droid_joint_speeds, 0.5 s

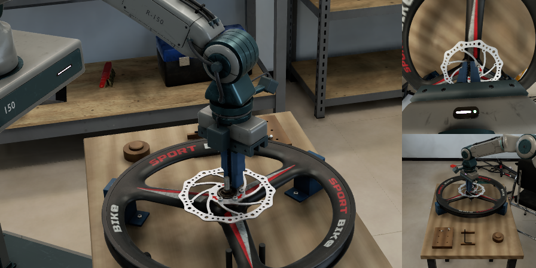R joints 21 62 18 56 -17 64 -78, 721 -153 109, 0 0 -100, 96 -29 0, 6. Torso joints 556. Camera 1099 -1018 745, -39 77 -50, 90 43 -5

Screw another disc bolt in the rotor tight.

[0.07, 0.02, 0.16, 0.00, -0.14, 0.02, -0.71, 0.81, 0.000]
